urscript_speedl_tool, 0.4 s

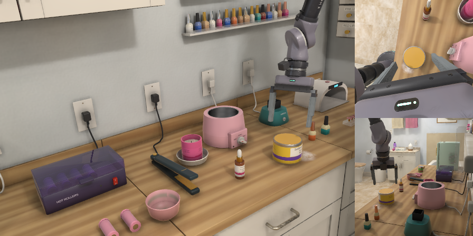R 331 417 971, -16 96 -23, -83 0 57, 110. Camera 553, -3 36 93, 100 8 0

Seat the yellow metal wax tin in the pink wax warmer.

speedl(in_tool([0.014, -0.003, 0.026, 0.01, 0.02, -0.05]), a=5)
rq_move(0)
